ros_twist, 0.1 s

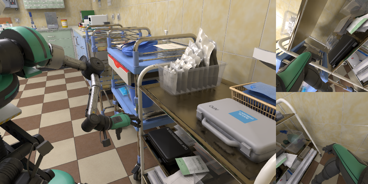R 563 -53 645, 26 70 -67, 84 -51 -21, 96, tips 15 -12 123, 21 106 124, 4 106 125, -13 107 122, -28 104 102. L 472 353 576, 3 53 -85, -67 -61 -41, 96, tips 15 12 123, 21 -101 126, 4 -106 125, -13 -107 122, -28 -105 102. Camera 799 -288 1094, -36 84 -40, 93 38 -4

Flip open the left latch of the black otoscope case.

finished: true
